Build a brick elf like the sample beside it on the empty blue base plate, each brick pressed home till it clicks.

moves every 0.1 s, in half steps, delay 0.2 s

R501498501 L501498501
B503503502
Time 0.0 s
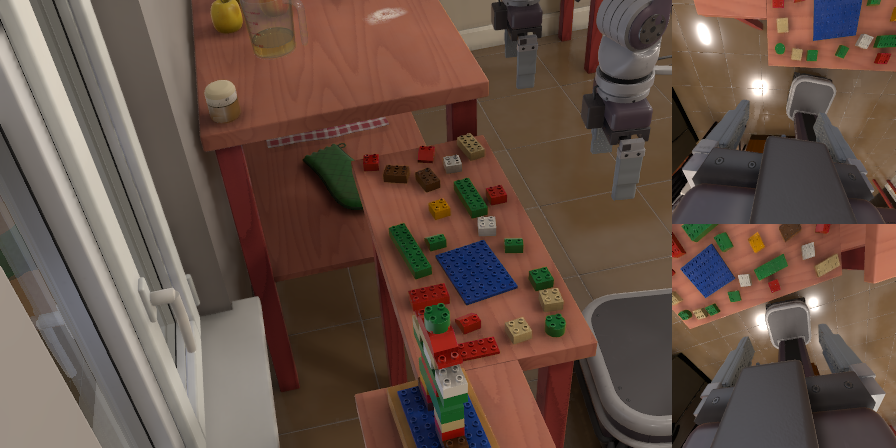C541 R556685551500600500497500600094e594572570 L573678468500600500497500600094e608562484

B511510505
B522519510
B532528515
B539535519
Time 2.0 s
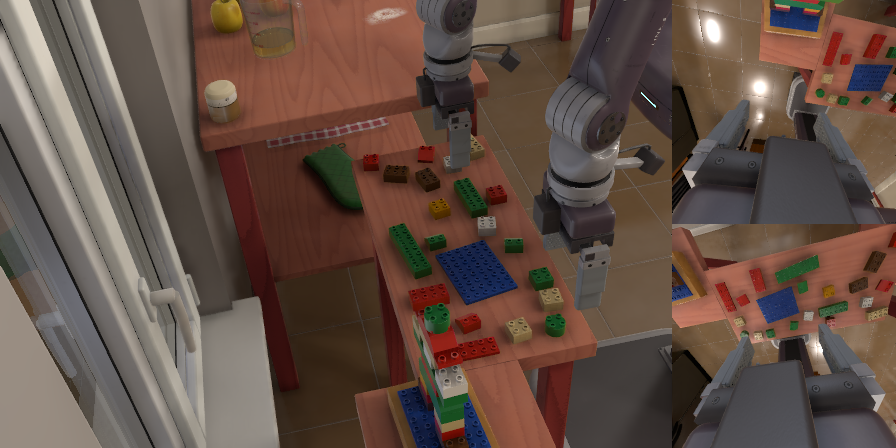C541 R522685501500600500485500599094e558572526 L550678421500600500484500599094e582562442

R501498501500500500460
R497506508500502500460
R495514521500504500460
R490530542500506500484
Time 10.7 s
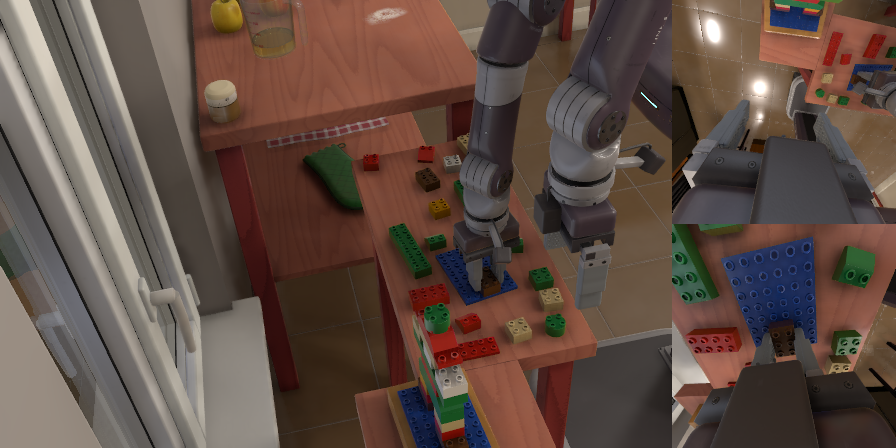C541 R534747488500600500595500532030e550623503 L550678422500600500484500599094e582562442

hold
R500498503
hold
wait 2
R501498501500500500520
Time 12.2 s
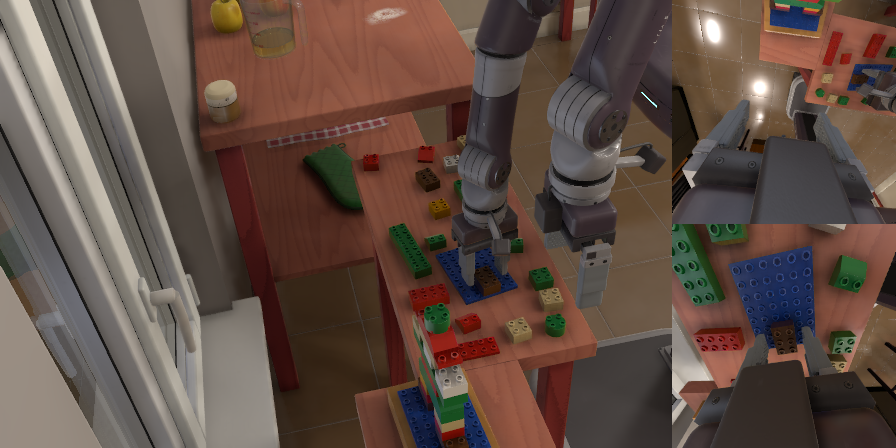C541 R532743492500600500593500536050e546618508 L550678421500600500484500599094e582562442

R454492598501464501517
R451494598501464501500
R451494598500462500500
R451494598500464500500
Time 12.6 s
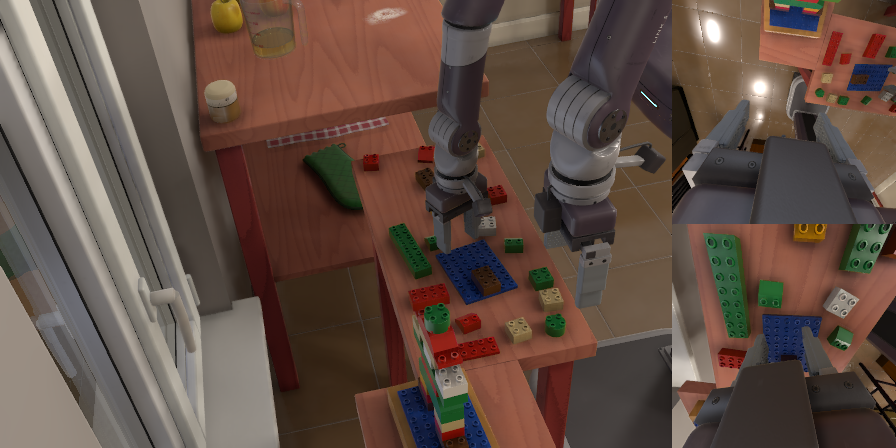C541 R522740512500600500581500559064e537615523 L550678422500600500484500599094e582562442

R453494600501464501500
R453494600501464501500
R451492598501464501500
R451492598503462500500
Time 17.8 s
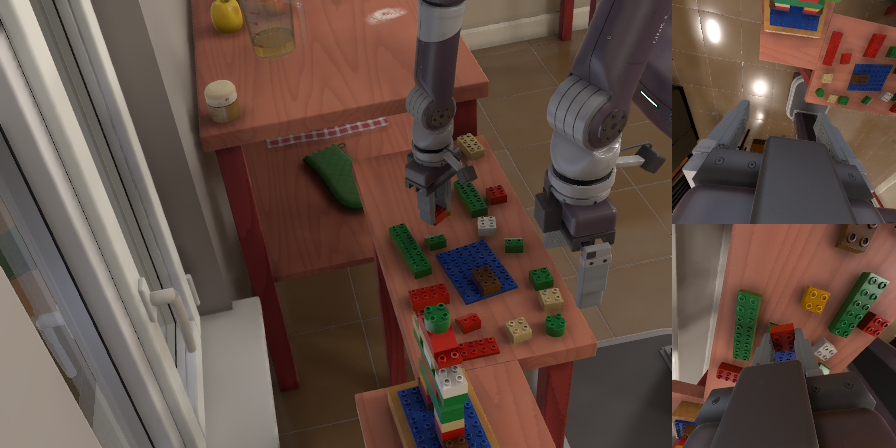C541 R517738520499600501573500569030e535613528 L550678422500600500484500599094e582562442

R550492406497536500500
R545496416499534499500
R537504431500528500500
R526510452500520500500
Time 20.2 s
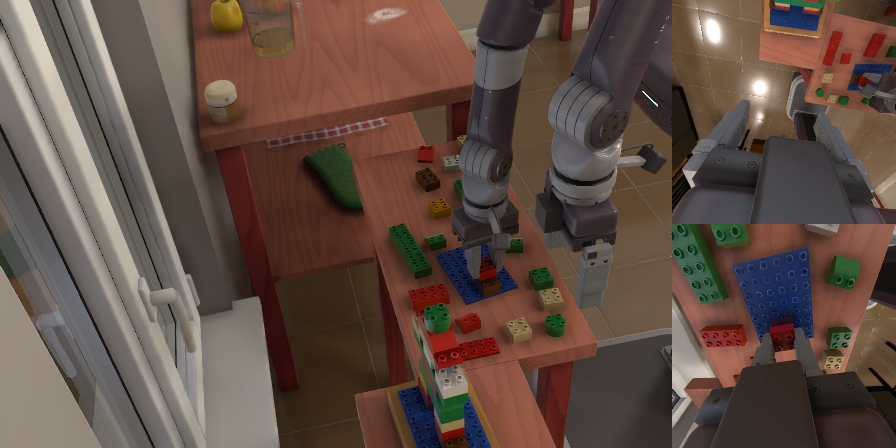C541 R533741489500600501595500531030e549617504 L550678422500600500484500599094e582563442

R501510501
R501514501
R501518501
R501524501
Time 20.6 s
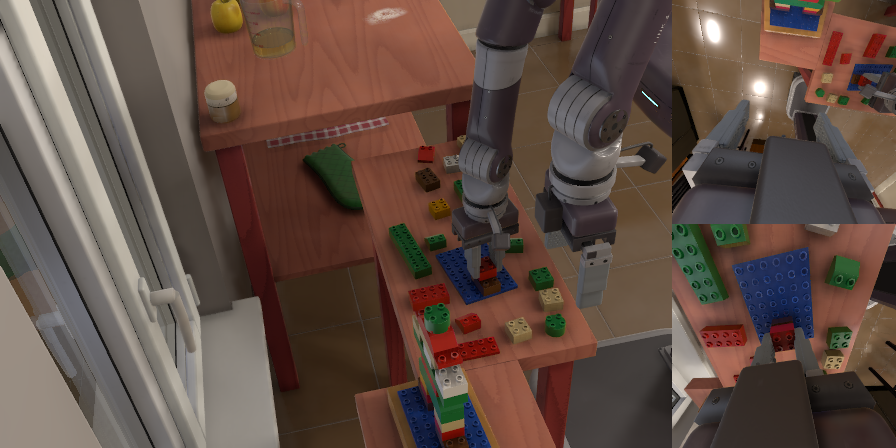C541 R533741489500600501595500531030e549617504 L550678422500600500484500599094e582562442

R501528501
R501532501
R503534503
hold
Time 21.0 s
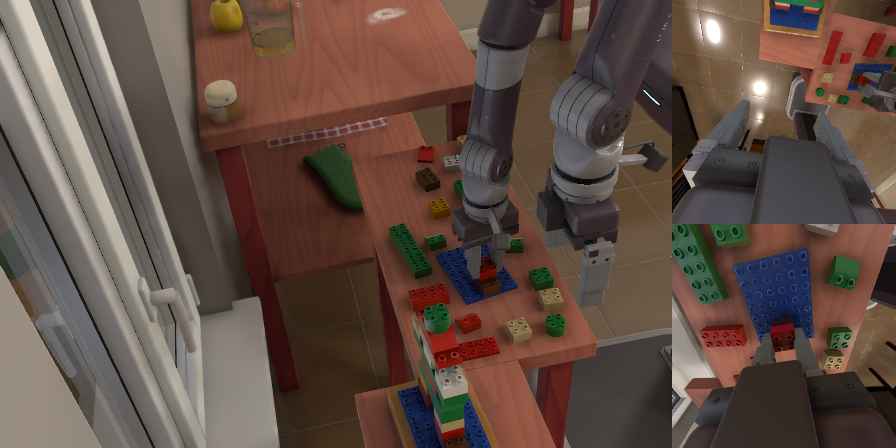C541 R533741489500600501595500531030e549618504 L551678422500600500484500599094e582562442

hold
R503532503
R503520503
R503510503
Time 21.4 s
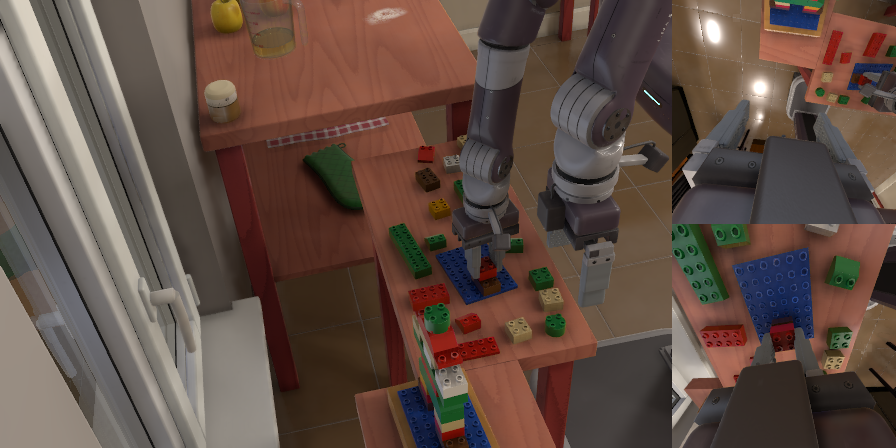C541 R533741489499600501595500531030e549618504 L551678422500600500484500599094e582563442

R503506503
hold
hold
R501502501
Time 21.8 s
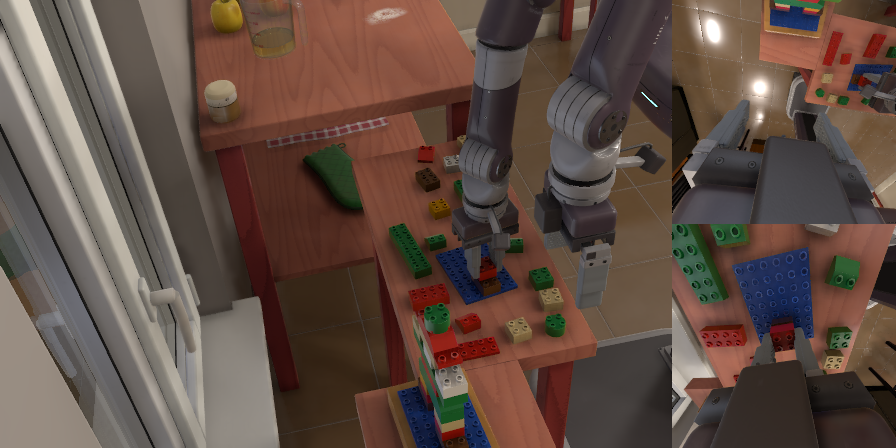C541 R533741489500600500595500531030e549617504 L550678422500600500484500599094e582563442

R501498501
R501494501
R503492503
R503494503
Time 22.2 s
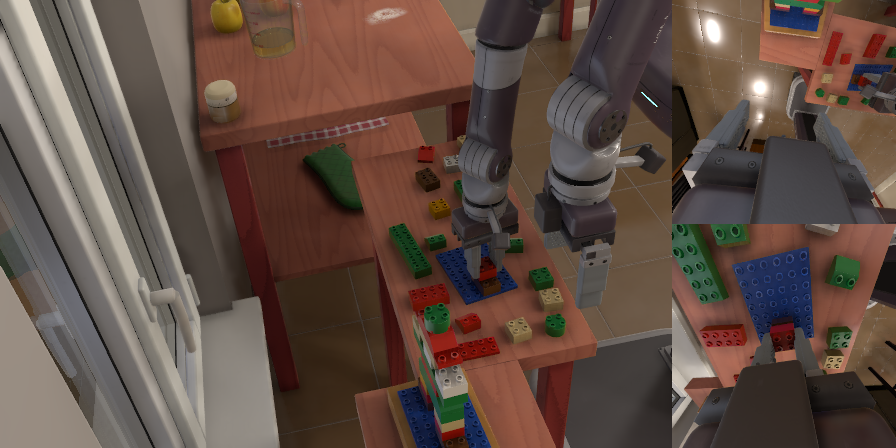C541 R533741489500600500595500531030e549617504 L550678422500600500484500599094e582562442

R501496501
hold
hold
hold
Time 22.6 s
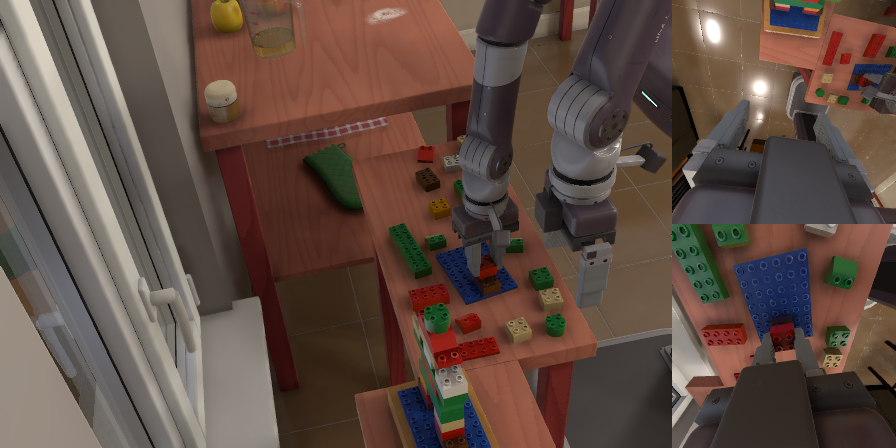C541 R533740489500600500595500531030e549616504 L550678422500600500484500599094e582562442

hold
hold
R503500503
hold
R501500504
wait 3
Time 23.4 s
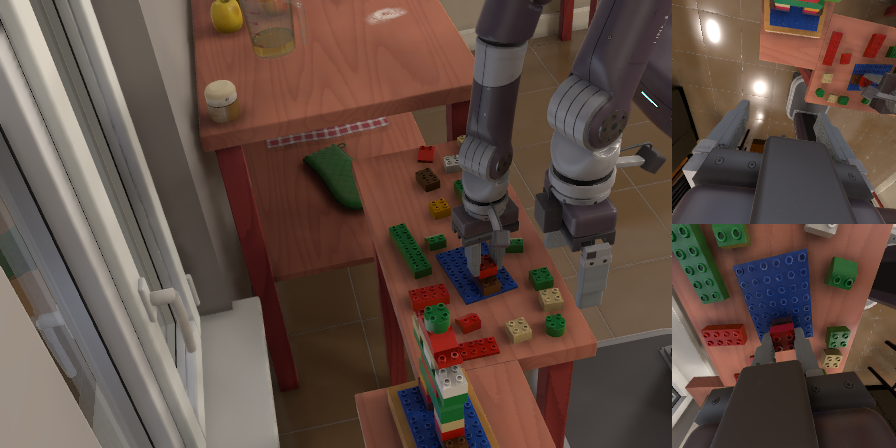C541 R534740489500600500595500531030e549616504 L550678422500600500484500599094e582562442

R501500501
R501504501
R501508501
R501510501
R501512501
R501516501
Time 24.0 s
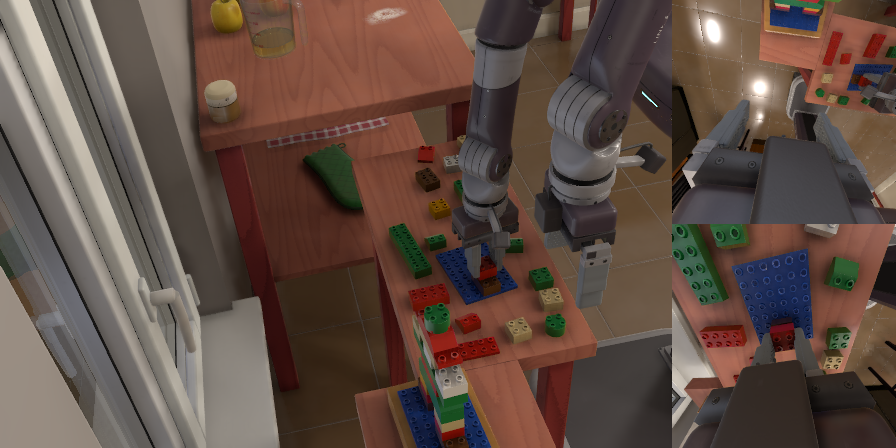C541 R533741489500600500595500531030e549617504 L550678422500600500484500599094e582562442

R501518501
hold
hold
R501508501
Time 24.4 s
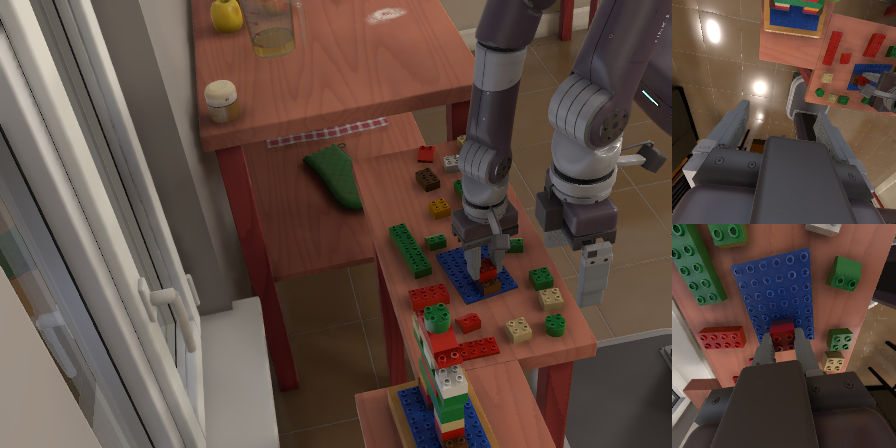C541 R533742489500600500595500532030e549618504 L550678422500600500484500599094e582562442

R503500503
hold
hold
R503498503
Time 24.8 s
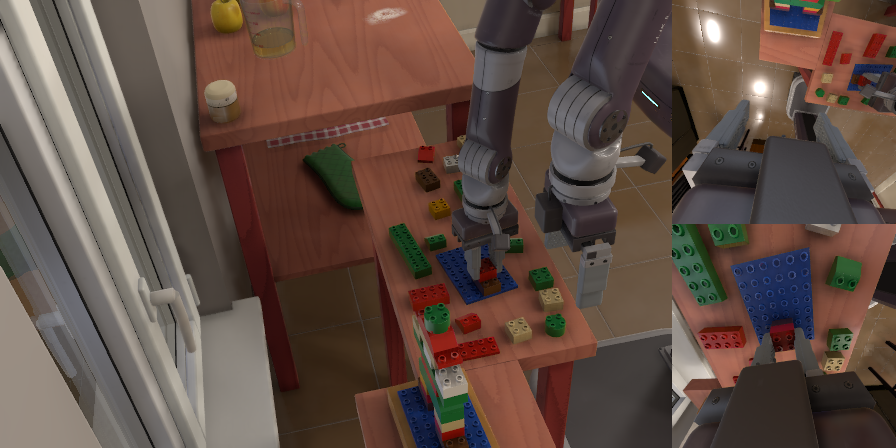C541 R533742489500600500595500531030e549618504 L550678422500600500484500599094e582563442

hold
R501498501500500500515
hold
hold
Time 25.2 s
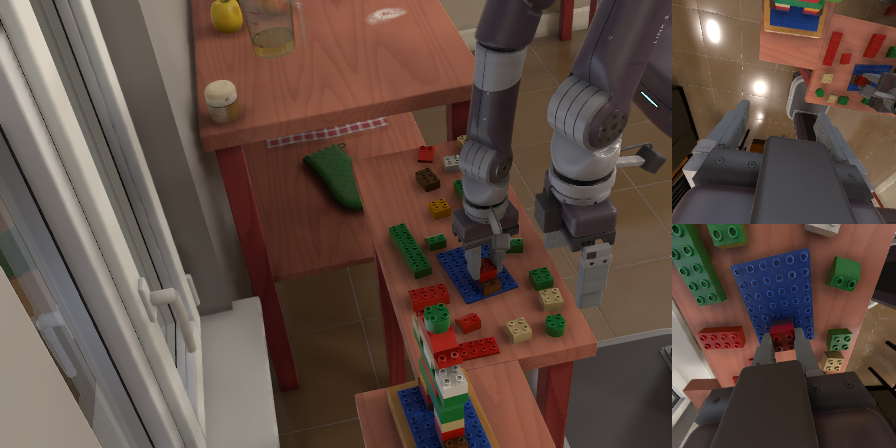C541 R534742489500600500595500531030e549618504 L550678422500600500484500599094e582562442

hold
R501496501
R500484503
R498470510
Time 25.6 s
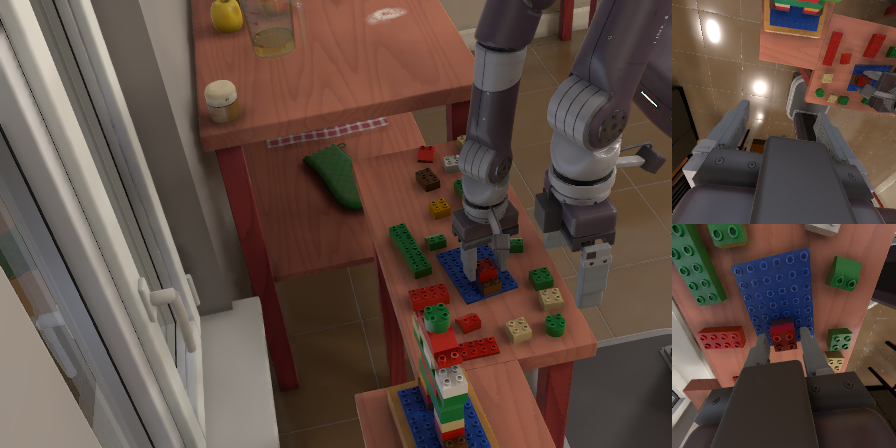C541 R534742489500600500595500531045e549618504 L550678422500600500484500599094e582562442

R492462539500498500500
R485464573
R479478595500498500500
R475490606500498500500
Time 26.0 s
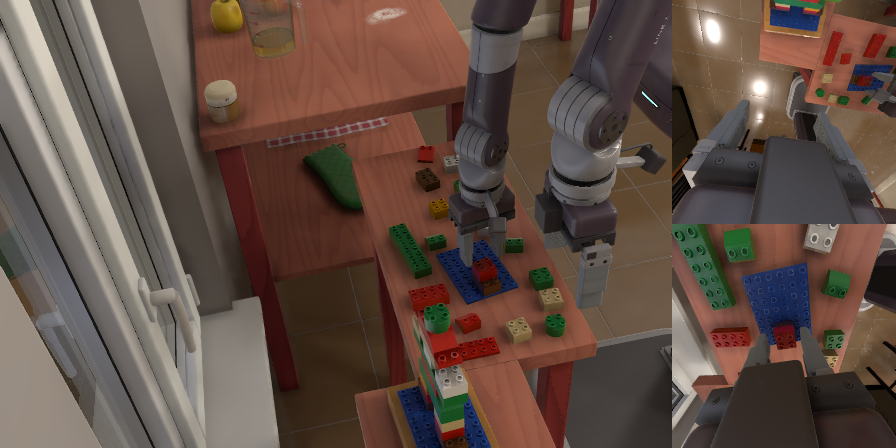C541 R532735497500600500595500532045e546610510 L550678421500600500484500599094e582562442

R475498609
R475500609501496499500
R475500609
R475500609501498501500
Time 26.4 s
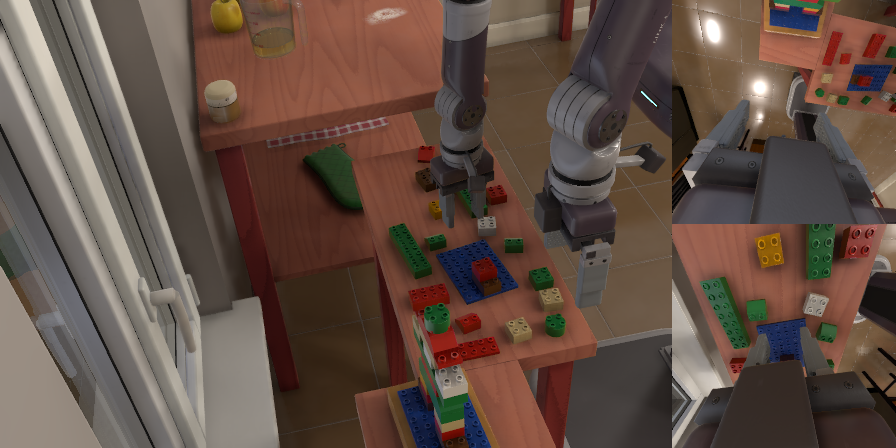C541 R526734520500600500594500534045e538608526 L550678422500600500484500599094e582562442

R475500609501498501500
R475498609
R474502608500498500500
R474508602
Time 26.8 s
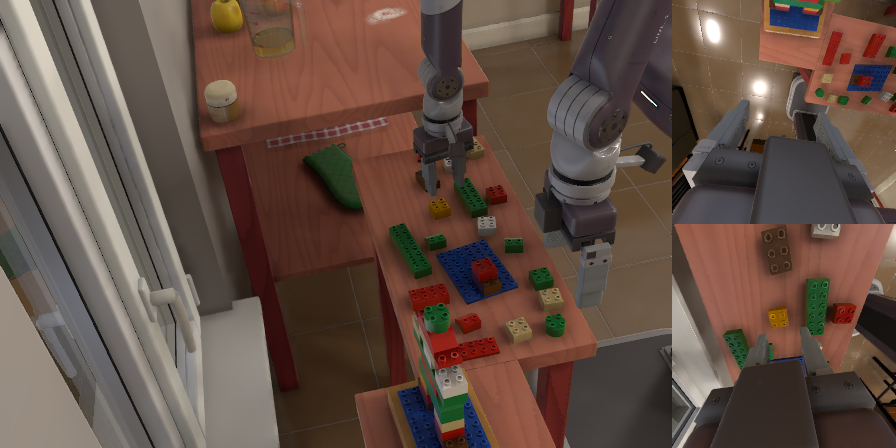C541 R521734543500600500594500535045e532607545 L550678422500600500484500599094e582562442

R479520584500498500500
R486530562
R493530534501498501500
R499524511
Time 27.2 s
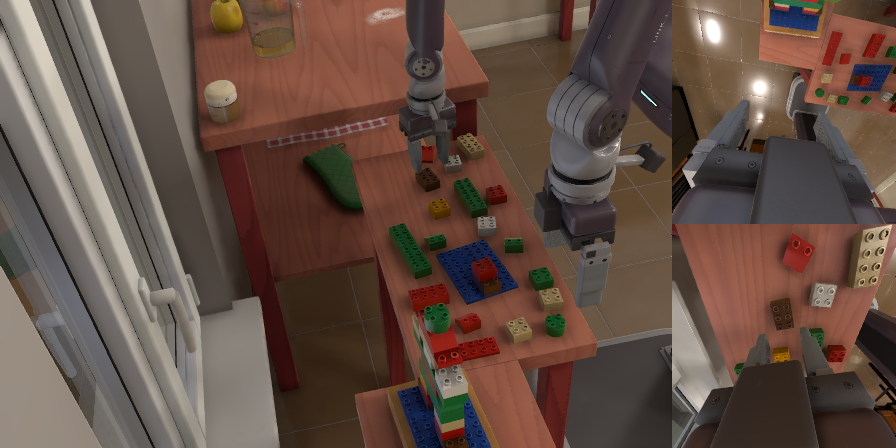C541 R516738560500600500593500537045e529612560 L550678422500600500484500599094e582562442

R501512501
hold
hold
hold
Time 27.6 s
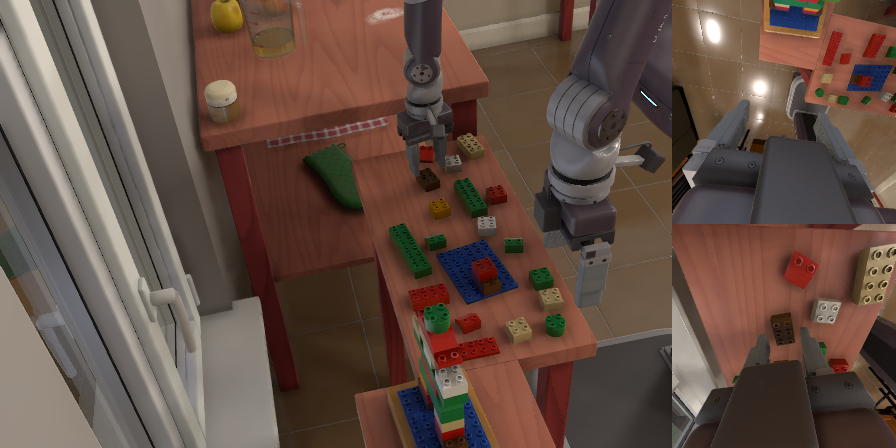C541 R516741562500600500593500537045e529615561 L550678422500600500484500599094e582562442

R501510501
R500520500
R501526499
R501524499500500500500
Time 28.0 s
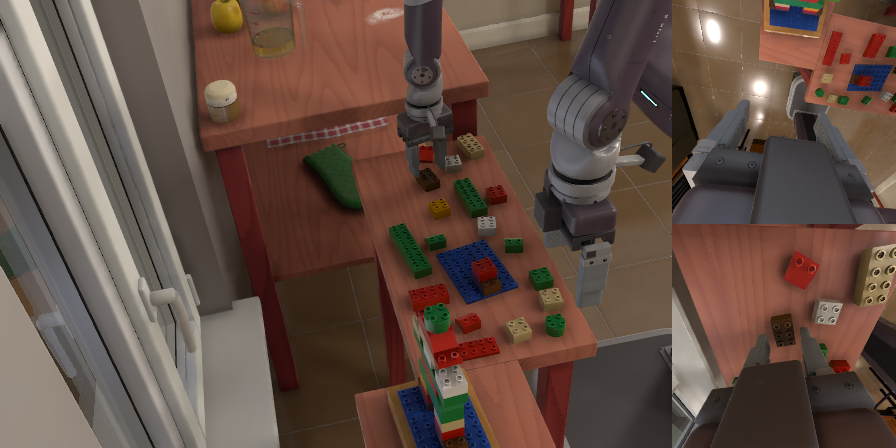C541 R516744562500600500593500537045e528617561 L550678422500600500484500599094e582562442

R503520500
R501512501
R501506501
hold
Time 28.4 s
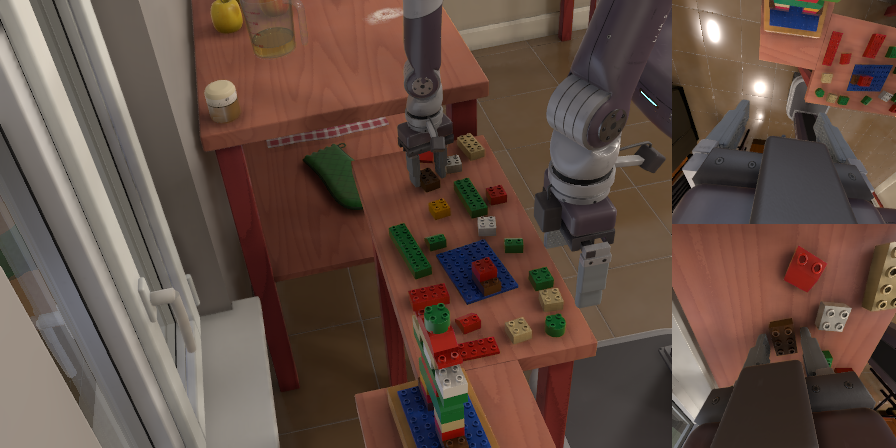C541 R515748562500600500593500537045e528622561 L550678422500600500484500599094e582562442

hold
R501498501500500500460
R501498501500500500460
R501498499500500500467
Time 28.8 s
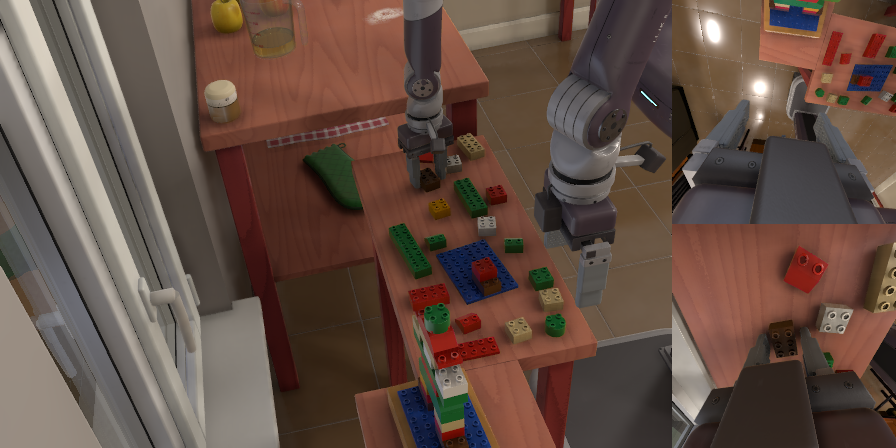C541 R515749562500600500593500537033e528622561 L550678422500600500484500599094e582562442

hold
R503496500 L501500501500500500460
R503486500 L504506507500506500460
R503472494 L505516514500514500460
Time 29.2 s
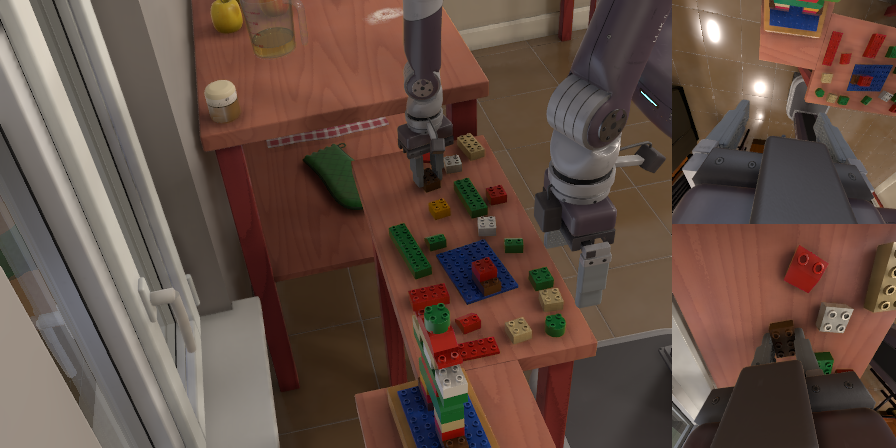C541 R516748561500600500593500537030e528622561 L550678422500600500484500599088e582562442

R509462468 L509528527500524500487
R516460440500502500500 L508540539500532500500
R522470418 L509546543500536500500
R523484406500504500500 L511548544501538501500
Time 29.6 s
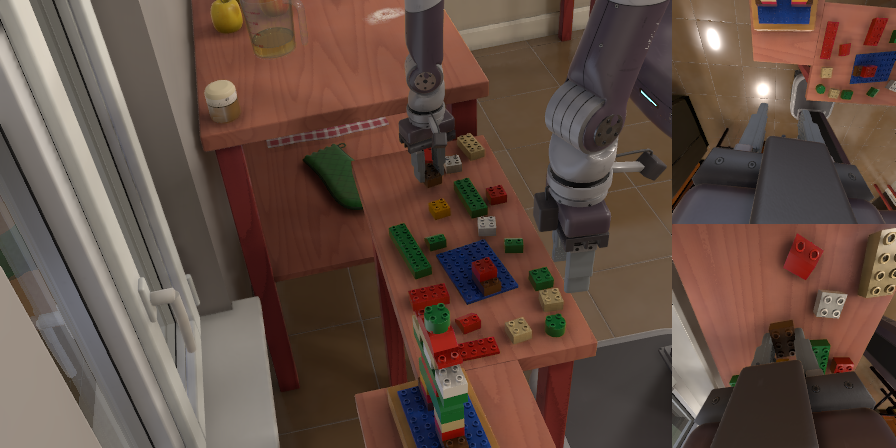C541 R517742557500600500593500537030e529617558 L551683426500600500498500600045e580564442

R523492401 L511548547501538501500
R523492401500502500500 L511548547500538500500
R523492401500502500500 L511548547500538500500
R523494401500504500500 L508546547501538501500
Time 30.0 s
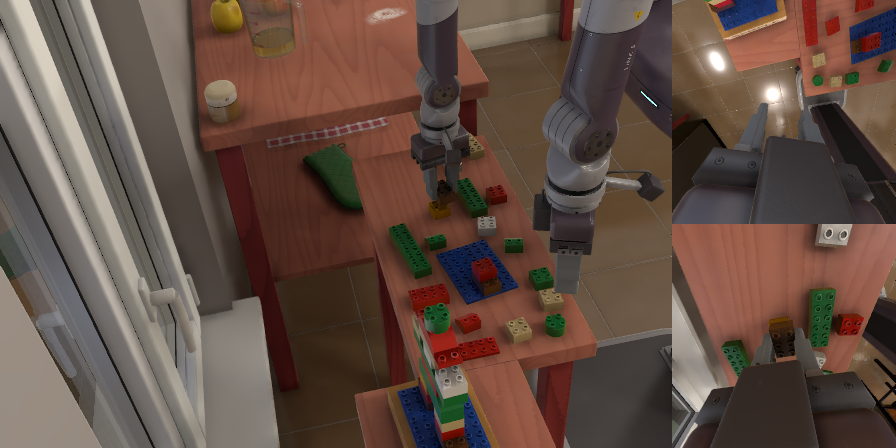C541 R522739534500600500594500535030e532612537 L553696437501600500529500596045e571571445

R523498403 L508546547501538501500
R521502408500502500500 L511548547501540501500
R518514427500502500500 L511548547500540500500
R514526450500502500500 L509548546500538500500
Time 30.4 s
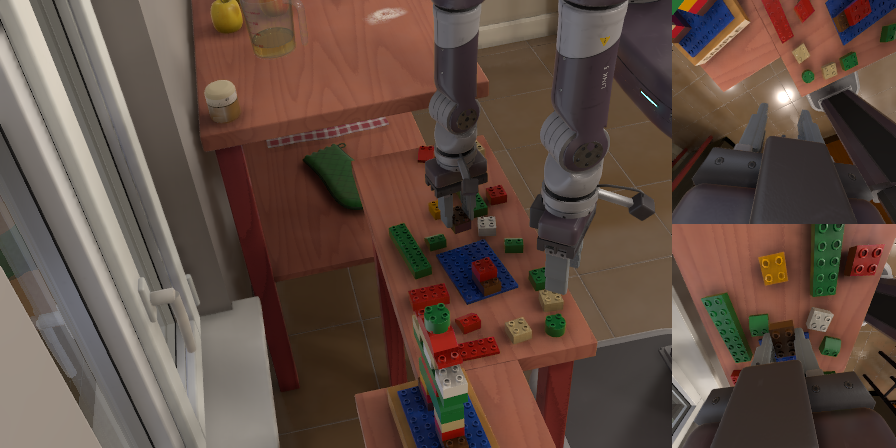C541 R526738514500600500594500533030e538612520 L554706447500600500556500583045e563580450

R507526475 L509548546499538501500
R502520493 L508548547500538503500
R503510500 L509546549501538501500
L509546549501538501500
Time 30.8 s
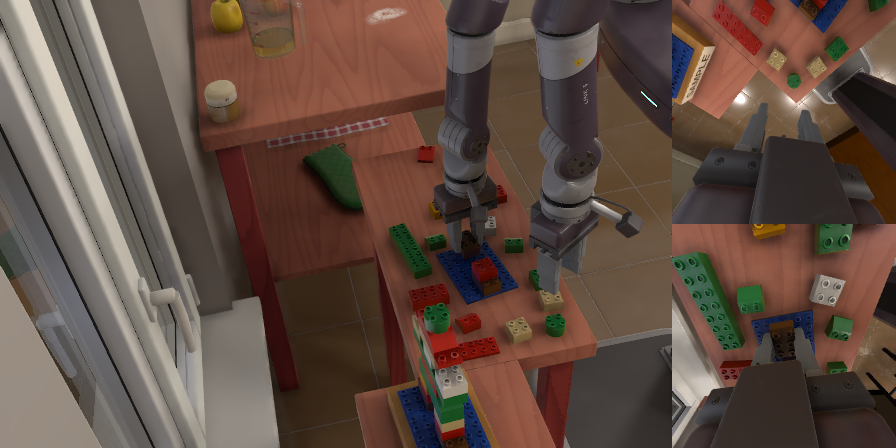C541 R528744507500600501595499532030e540618515 L556718457500600499578500563045e556591458

R501500501 L509548546500538500500
L511548544500538500500
L508548544501538501500
L508548541501538501500
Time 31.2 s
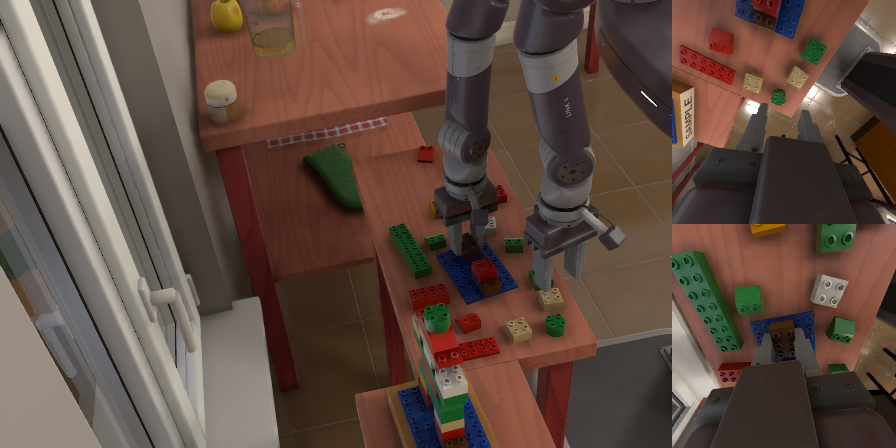C541 R528744507500600500595500532030e540618515 L557728467500600499592500538045e552602469

L507544531501532501500
L505538523501526499500
L502526511501518499500
L501516504501510501500
